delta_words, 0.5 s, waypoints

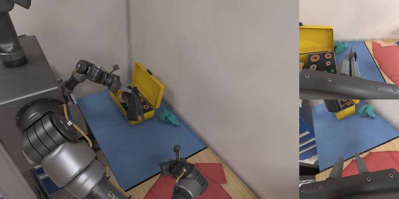R 106 888 586, -22 69 69, 95 0 31, 33. L -91 757 963, 83 56 9, 14 -4 -99, 2. Base. Camera 1072, 2 65 76, 100 -3 0

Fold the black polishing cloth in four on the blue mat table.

R right 7 down 2 near 12 ccw 1 L right 13 down 10 near 60 tipnear 17 cw 2 tipleft 2 open 3 B500500500
